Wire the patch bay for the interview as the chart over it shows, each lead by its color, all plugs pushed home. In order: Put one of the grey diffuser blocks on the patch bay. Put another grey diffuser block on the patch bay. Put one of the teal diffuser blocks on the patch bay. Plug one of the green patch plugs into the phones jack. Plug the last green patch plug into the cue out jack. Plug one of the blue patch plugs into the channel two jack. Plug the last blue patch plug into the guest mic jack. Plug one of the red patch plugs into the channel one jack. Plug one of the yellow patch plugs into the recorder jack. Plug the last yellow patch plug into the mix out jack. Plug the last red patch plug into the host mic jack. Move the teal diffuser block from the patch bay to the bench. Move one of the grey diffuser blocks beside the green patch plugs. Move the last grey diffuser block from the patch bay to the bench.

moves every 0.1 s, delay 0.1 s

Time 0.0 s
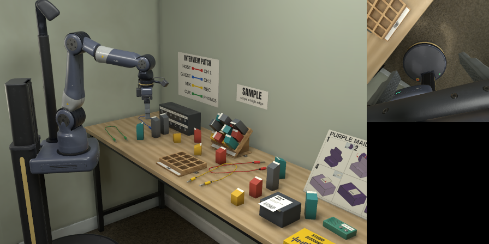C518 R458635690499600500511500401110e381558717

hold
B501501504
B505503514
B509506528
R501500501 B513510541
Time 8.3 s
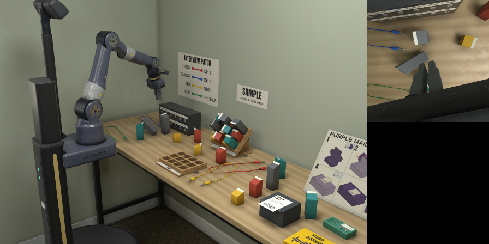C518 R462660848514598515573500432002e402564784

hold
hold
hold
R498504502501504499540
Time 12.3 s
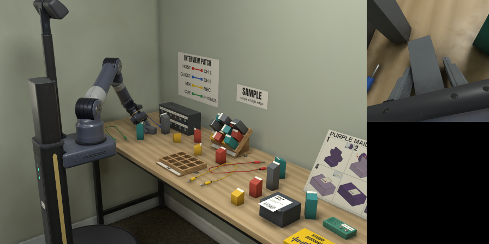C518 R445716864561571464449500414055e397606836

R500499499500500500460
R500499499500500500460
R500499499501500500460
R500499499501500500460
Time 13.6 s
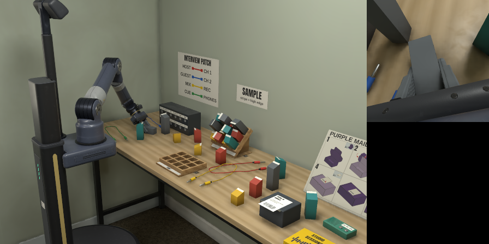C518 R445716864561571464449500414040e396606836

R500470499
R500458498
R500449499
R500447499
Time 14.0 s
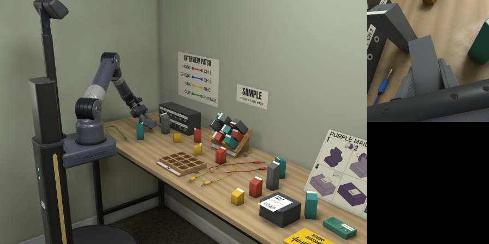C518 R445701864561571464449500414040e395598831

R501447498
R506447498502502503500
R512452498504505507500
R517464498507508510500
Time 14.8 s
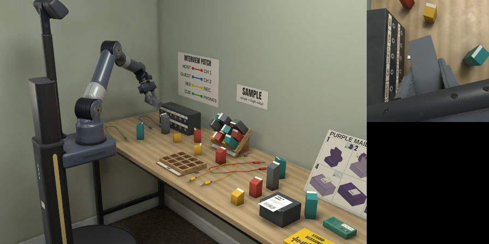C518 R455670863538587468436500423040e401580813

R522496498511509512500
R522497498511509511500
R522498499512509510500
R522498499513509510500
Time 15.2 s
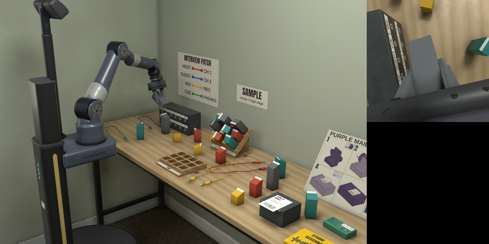C518 R465668863518596480426500433040e410580809

R523497499513509510500
R523497499513509509500
R522497500513509509500
R522496500513509509500
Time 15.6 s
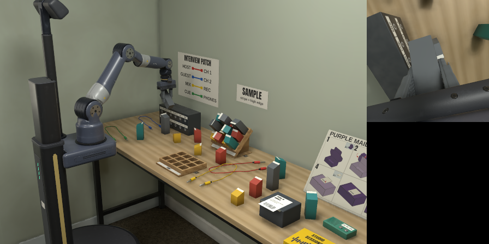C518 R475668863502600498417500444040e419582805

R523496500514509508500
R524495499515509507500
R524496499514509507500
R524495500514509506500
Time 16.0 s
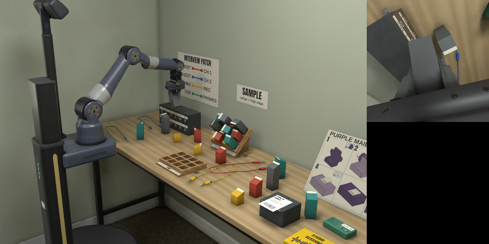C518 R484667863492598517411500454040e428585800

R524495501515509506500
R524495500516510506500
R525495500516510505500
R524495500515509504500
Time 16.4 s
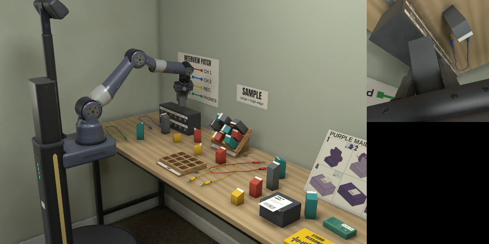C518 R496665864486589543405500470040e435589796

R525494500515509504500
R526495500516509503500
R524500500515509502500
R517513499511506501500
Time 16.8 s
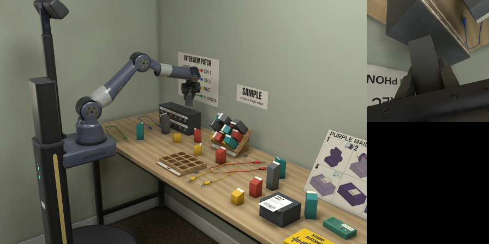C518 R508663865489576564401500483040e442593791

R508525499506503501500
R503523500
R500514499
R499507499
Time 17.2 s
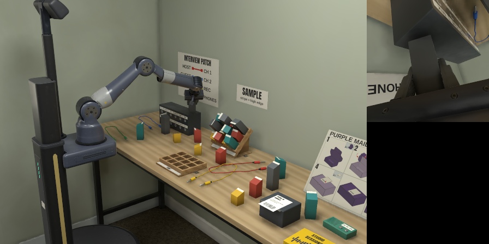C518 R512672865491571570401500487040e446598790

hold
hold
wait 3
R499498499
hold
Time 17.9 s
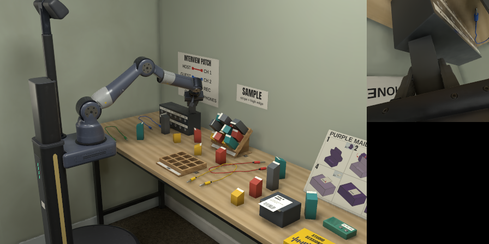C518 R512673865491571570401500487040e447599790

hold
R499499499
hold
R499499499
R499501499
R499503499
hold
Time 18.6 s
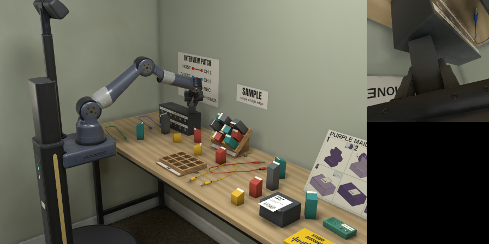C518 R511674865491571570401500487040e447598790

R500500500
hold
hold
R499500499500501500514
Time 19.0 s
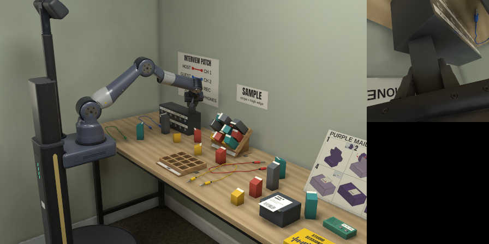C518 R511674865491571570401500487040e447599790

hold
R499499499500500499500
hold
hold
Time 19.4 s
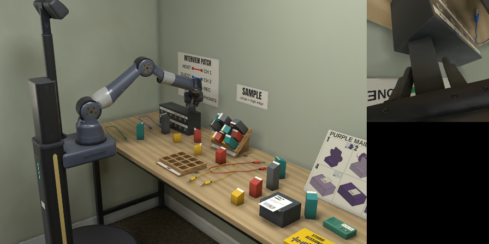C518 R511675865491571570401500488054e447599790

hold
R500486496500500500514
R501470491
R501457486
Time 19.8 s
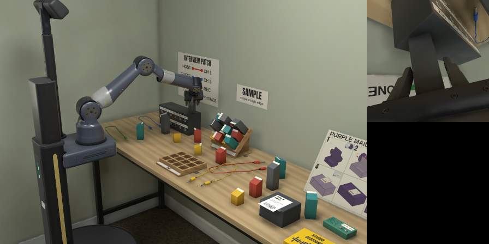C518 R511672864491571570401500488057e446598790

R500451484
R493451482497498500500
R483459480494496499500
R468477480490494498500
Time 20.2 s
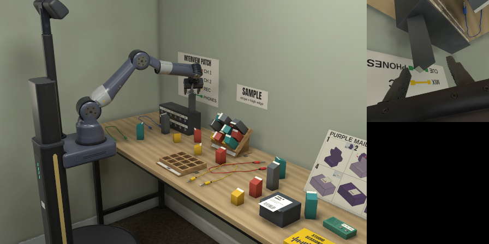C518 R510650856491573568401500486068e441589785

R457500481486492498500
R455515485484491497500
R456522489484490496500
R460525493484490496500
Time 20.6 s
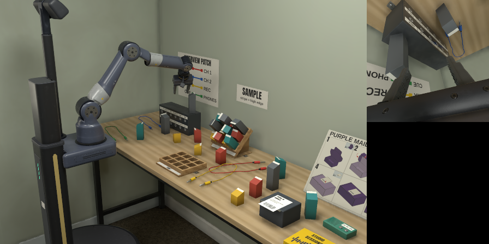C518 R492651849487586550403501474068e429577783

R466525497484491495500
R471525500484491494500
R476523503485491494500
R481523506485491493500
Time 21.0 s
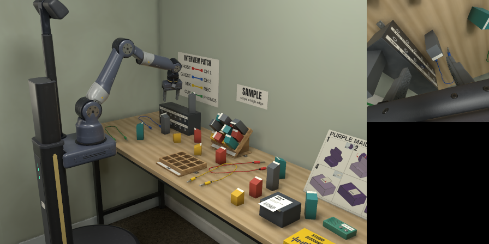C518 R478662848489596526408501461068e421573787

R484524509485491493500
R488523512486491493500
R491523514486491492500
R494522516486491491500
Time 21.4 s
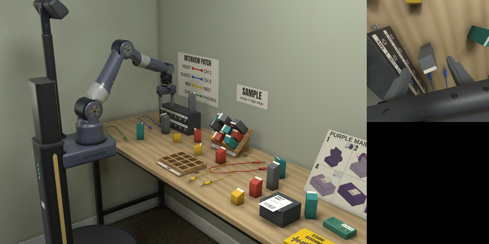C518 R472672852497600506414500449068e419577797

R497520517487491491500
R499517514490493492500
R500512511493495494500
R500505505497497497500
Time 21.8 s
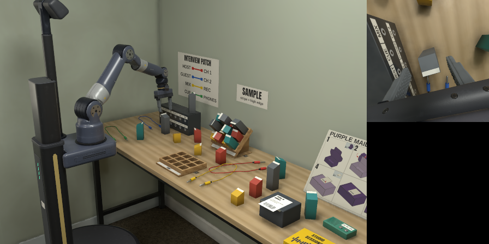C518 R471682860511598486421500438068e418584809

hold
hold
R500499499500500500500
hold
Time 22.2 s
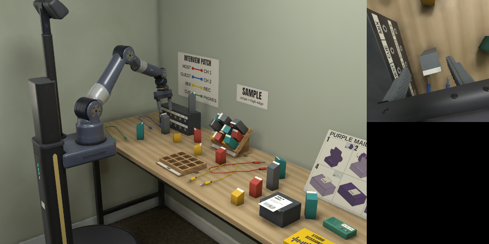C518 R471683861513598484423500437068e418586811

R499501498
R500510495
R500519494500501500500
R500525495
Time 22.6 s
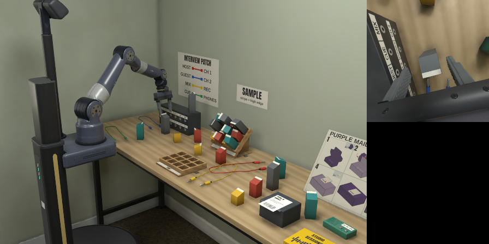C518 R471686860513598484422500437068e418586811

R500525497
R500523498
R500519499
R499510499
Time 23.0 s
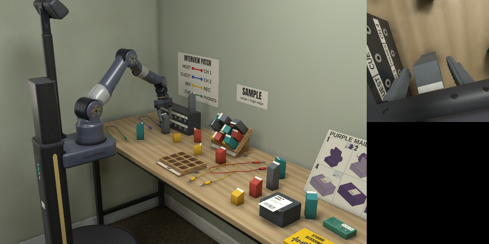C518 R471697860513598484422500437068e421591814

hold
hold
R500499499
hold
hold
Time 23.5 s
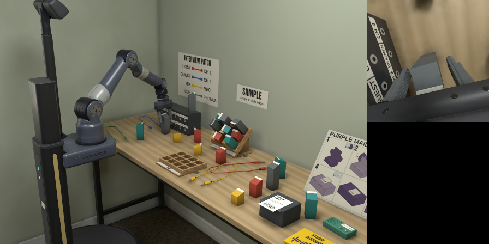C518 R471699860513598484422500437068e421592815

R500499498
hold
hold
R500499499
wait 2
R500499499500500500460
R500499499500500500460
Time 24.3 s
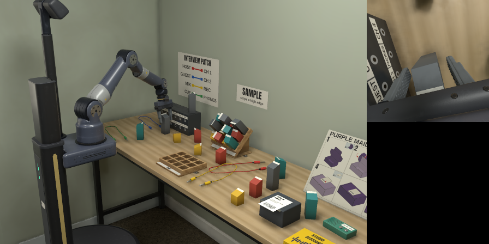C518 R471699859513598484422500437068e421592814

R500499499500500500460
R499499499500500500460
R499499499500500500460
R499499499500500500490
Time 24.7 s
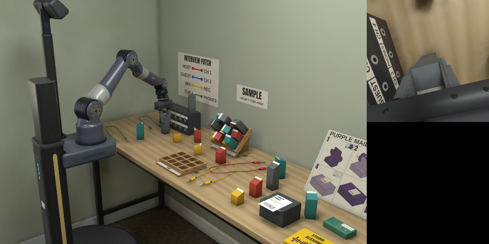C518 R471699860513598484422500437041e421592815

R500499499500500500490
R500499498501500500490
hold
R500499499500500500500
hold
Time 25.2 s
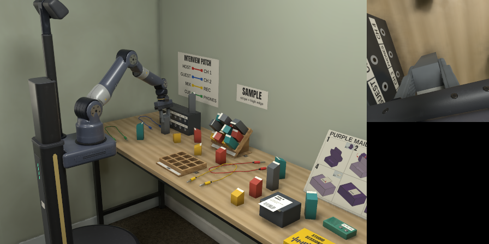C518 R471699859513598484422500437040e421592814

hold
hold
R499487498500498500500
R498476497500495500500
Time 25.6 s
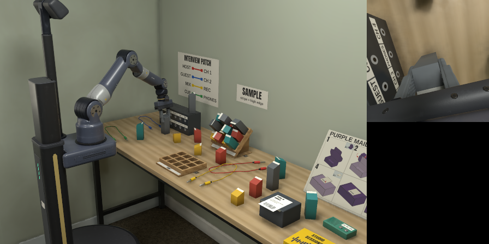C518 R471699860513598484422500437040e421592815

R496473496501489500500
R494477495500484500500
R494479495500483500500
R496480496500483500500
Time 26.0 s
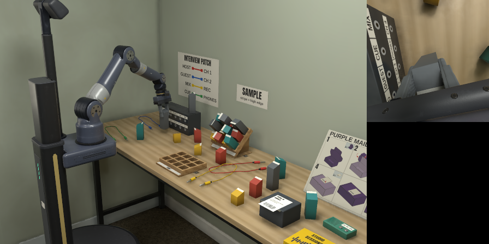C518 R470688858515598486433500426040e417585810

R497480497500482500500
R498481498500482500500
R500481499500482500500
R502480500500482500500
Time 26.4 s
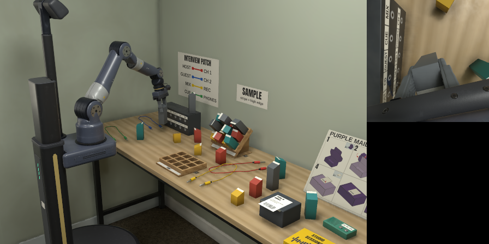C518 R469681857518598490453500412040e414579805

R503480502500482500500
R505480503500483500500
R507481505500483500500
R510481507500482500500
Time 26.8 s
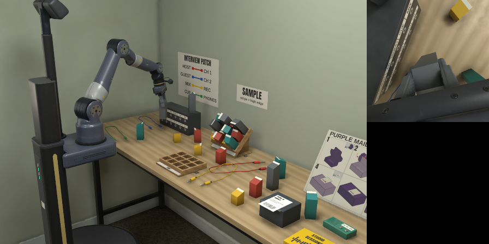C518 R470672859520598496482500402040e412576802

R513480509501482499500
R515481511501482499500
R519480514500482500500
R523481517500483500500
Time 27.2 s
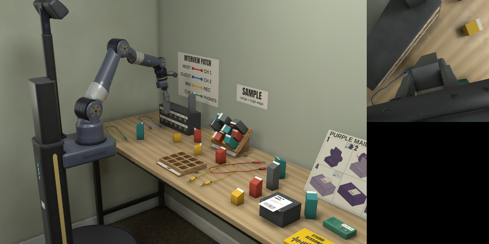C518 R475664863521598502510500400040e413576801

R526481519500482500500
R527481521500482500500
R529481521501482499500
R529484522501482499500
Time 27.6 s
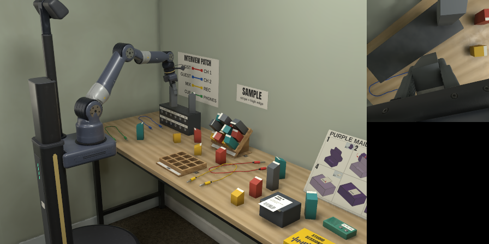C518 R487655872519598507536500407040e420583806

R527495520500484499500
R523510517500486500500
R513523509501492500500
R503529502
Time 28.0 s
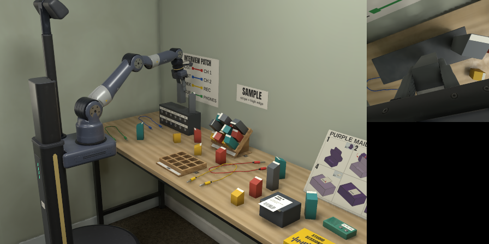C518 R498654881516598511558500419040e430599813

R499523499
R499515499
hold
hold
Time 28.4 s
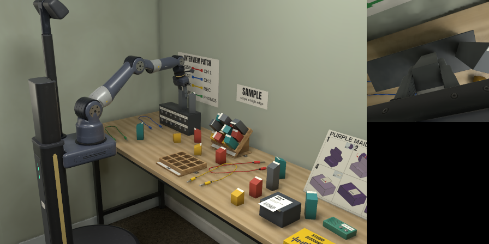C518 R499665882516598513560500420040e431601814

R499500499
hold
R500500499500500500514
hold
hold
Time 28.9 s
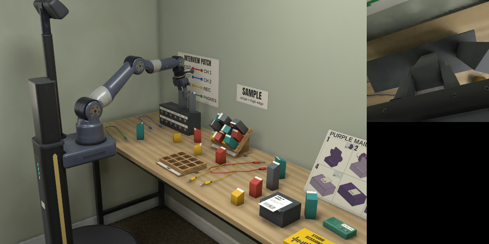C518 R499665882517598512560500420045e431601814

hold
hold
hold
R497485497500500500514
R493473494
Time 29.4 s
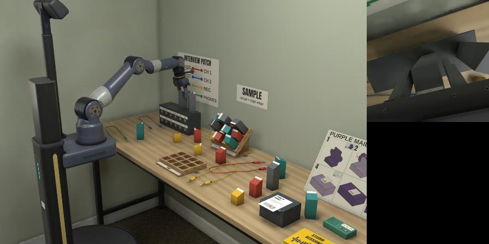C518 R500665882516598512560500420054e431601814

R482472486501503499500
R471482479501507498500
R464498475502510497500
R462515472502511497500
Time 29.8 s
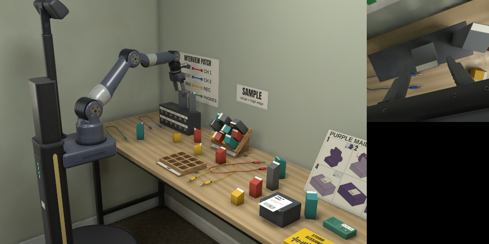C518 R492655877519597513556500417068e424588808

R461523471501512497500
R461523472501512497500
R460523472501512497500
R461523471501511497500
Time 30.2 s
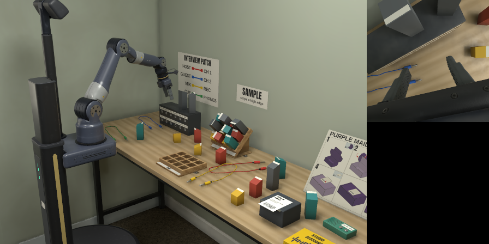C518 R477663866525596511542500409068e411573798

R461523471501511497500
R461523471501512497500
R460523472501512497500
R461522472501512497500
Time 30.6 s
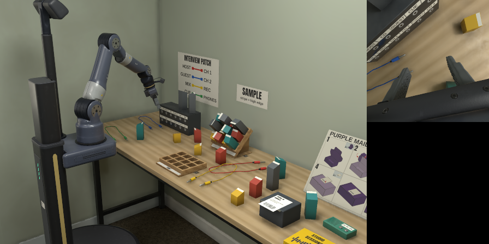C518 R458674853533594508523500403068e401567793

R462522472500512497500
R463522472500511497500
R469518477500509498500
R479512484500507499500
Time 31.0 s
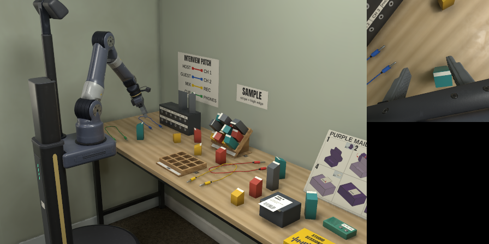C518 R441684841539592502506500400068e394565792

R490506492
R497502497500501500500
hold
hold
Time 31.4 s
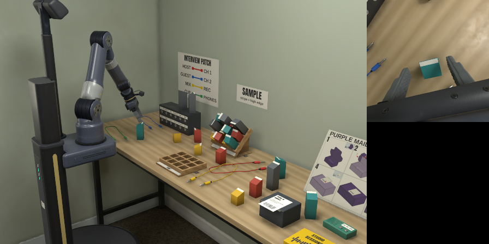C518 R435688837541591500500500400068e392565793

hold
hold
R501510498500502500500
R503521498500503500500
R503526498
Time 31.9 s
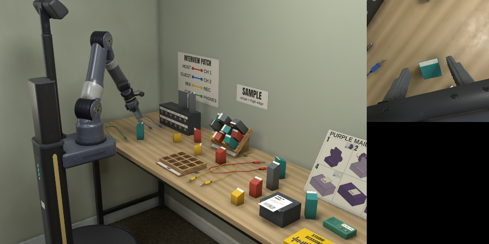C518 R435690836541591500499500400068e393565794

R501526499
R500523499
R500519499
R500510499
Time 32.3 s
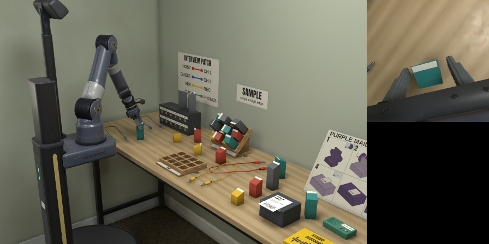C518 R436700836541591499497500400068e397571803

R499503499500500501500
hold
hold
R501499499500500500460
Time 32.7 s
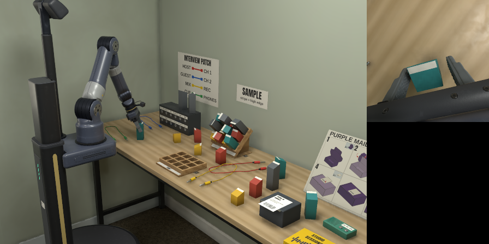C518 R436704836540592499497500400068e398573805

R500499499500500500460
R500499499500500500460
R500500499500500500460
R500500500500500500460
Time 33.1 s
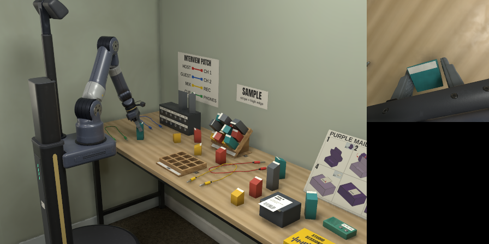C518 R436704836540592498497500400044e398573805

R500500499500500500490
R500500499501500500490
R500500499501500500490
R500500499500500500500
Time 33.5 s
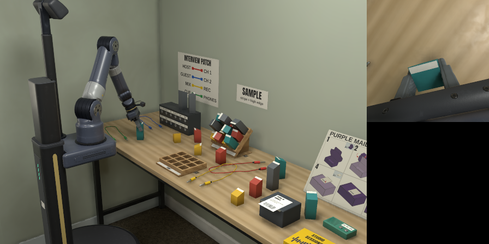C518 R436704836540592499497500400040e398573805

hold
hold
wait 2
R500487499
R501472500
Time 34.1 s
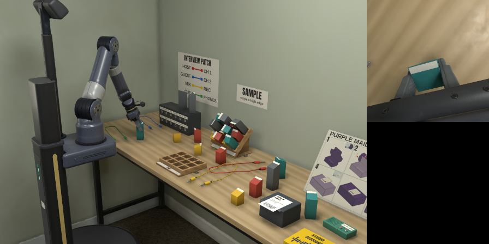C518 R436704836540592499497500400040e398573805

R505461505500499500500
R510457512500496500500
R519462522500493500500
R526472530500491499500
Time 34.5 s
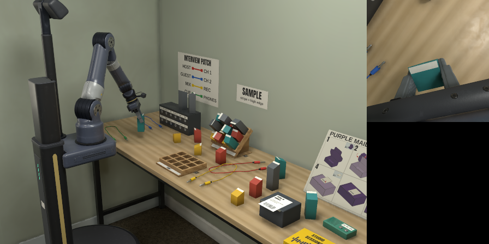C518 R438688839540592500500500400040e394566794

R531478537500489499500
R532482538500488500500
R532483538501488500500
R532483538501488499500
